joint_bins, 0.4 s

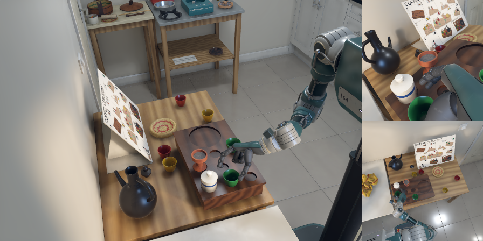R joints -10 18 -35 128 -39 -76 118, 442 -81 992, 66 35 -67, 47 -89 0, 72, tips 15 3 124, 24 89 126, 7 89 125, -10 42 58, -21 39 53. Torso joints 848. Base. Camera 775 615 1836, -19 -76 -63, -96 28 -6

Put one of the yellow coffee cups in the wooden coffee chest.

189 117 142 112 179 84 69 227 128 129 128 128 129 128 127 130 128 128 127 130 128 128 129 128 128 128 128
